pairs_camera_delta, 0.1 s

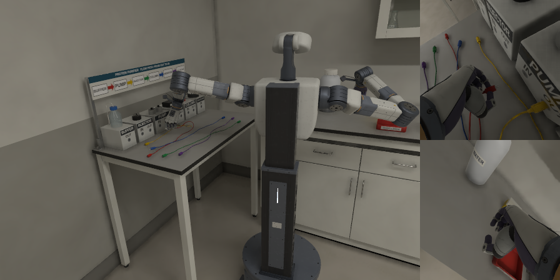R 883 -219 1724, 6 93 37, 37 -36 86, 13, tips 17 27 106, 17 67 108, 6 43 74, -10 40 66, -22 39 60. L -250 -74 1836, 2 73 69, 47 -61 63, 0, tips 17 -36 105, 19 -58 107, 7 -45 62, -10 -43 56, -22 -42 51. Base. Camera 1546, -6 -93 -37

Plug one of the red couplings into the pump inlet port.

R: position x=+0 y=+0 z=+0 grip=+1 thumb thumb_x=+0 thumb_y=+0 thumb_z=+0 index index_x=+0 index_y=+0 index_z=+0 middle middle_x=+0 middle_y=+0 middle_z=+0 ring ring_x=+0 ring_y=+0 ring_z=+0 little little_x=+0 little_y=+0 little_z=+0 | L: position x=+0 y=+0 z=+0 rotation rx=-0.1 ry=+0.1 rz=+0.1 grip=-1 thumb thumb_x=+5 thumb_y=-26 thumb_z=-18 index index_x=+6 index_y=+26 index_z=-20 middle middle_x=+0 middle_y=+0 middle_z=+0 ring ring_x=+0 ring_y=+0 ring_z=+0 little little_x=+0 little_y=+0 little_z=+0
